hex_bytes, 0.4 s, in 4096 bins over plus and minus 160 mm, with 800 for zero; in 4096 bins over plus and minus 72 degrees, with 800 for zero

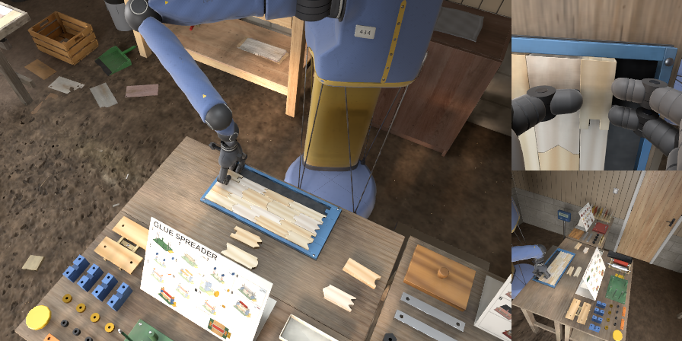R -106 1295 910, 0 100 0, 50 0 87, 26, tips 0 -25 158, 15 23 160, -15 23 160. Base. Camera 1326, -1 81 58, 100 1 0

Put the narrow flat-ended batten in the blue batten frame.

7F97FB81C800800800D728007B682680084181C80084281C800800800
